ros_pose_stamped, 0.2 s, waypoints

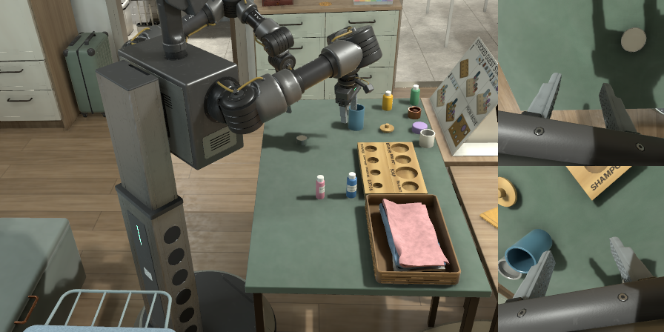R 616 -167 127, 13 4 -99, -95 -29 -14, 72. L 529 27 126, 30 9 -95, -91 -28 -31, 50. Base. Camera -721 -1268 1081, 51 65 -56, 76 -65 -6
right_pose: {position: {x: 0.6163, y: -0.1673, z: 0.1266}, orientation: {x: -0.801, y: 0.595, z: -0.043, w: 0.054}}
right_gripper: {position: 0.0717}
left_pose: {position: {x: 0.5285, y: 0.0268, z: 0.1262}, orientation: {x: -0.795, y: 0.587, z: -0.095, w: 0.125}}
left_gripper: {position: 0.0503}
base: {forward: 0.0000, left: 0.0000, turn_left: 0.000}

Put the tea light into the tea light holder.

right_pose: {position: {x: 0.6148, y: -0.1680, z: 0.1276}, orientation: {x: -0.801, y: 0.595, z: -0.043, w: 0.055}}
left_pose: {position: {x: 0.5277, y: 0.0259, z: 0.1267}, orientation: {x: -0.795, y: 0.586, z: -0.095, w: 0.126}}
base: {forward: -0.0046, left: -0.0001, turn_left: 0.051}
